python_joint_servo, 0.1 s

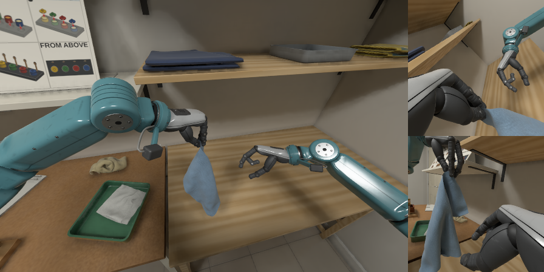R joints 7 58 -2 113 112 -55 -15, 409 -227 250, -12 68 -72, 81 49 33, 18, tips 15 24 125, 16 70 125, 6 43 75. L joints 86 23 -65 115 66 -63 27, 436 -69 382, 15 -27 -95, -43 85 -31, 0, tips 13 -41 125, 21 -51 126, 4 -49 124. Torso joints 327. Base. Head -12 38. Camera 146 -18 635, 77 -16 -62, -21 -98 0
right.servo_j([0.125, 1.010, -0.031, 1.978, 1.958, -0.959, -0.270])
right.gripper.move(0.018)
right.move_thumb(0.015, 0.024, 0.125)
right.move_index(0.016, 0.070, 0.125)
right.move_middle(0.006, 0.043, 0.075)
left.servo_j([1.509, 0.406, -1.137, 2.001, 1.151, -1.103, 0.469])
left.gripper.move(0.000)
left.move_thumb(0.013, -0.041, 0.125)
left.move_index(0.021, -0.051, 0.126)
left.move_middle(0.004, -0.049, 0.124)
torso.move(0.327)
base.move(0.000, 0.000, 0.000)
head.move(-0.209, 0.664)

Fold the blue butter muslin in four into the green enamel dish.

right.servo_j([0.102, 1.008, -0.018, 1.979, 1.973, -0.933, -0.214])
right.move_thumb(0.016, 0.023, 0.124)
right.move_index(0.016, 0.070, 0.126)
left.servo_j([1.511, 0.408, -1.130, 1.975, 1.239, -1.084, 0.357])
left.move_thumb(0.019, -0.073, 0.109)
left.move_index(0.019, -0.029, 0.115)
left.move_middle(0.005, -0.040, 0.119)
head.move(-0.212, 0.664)
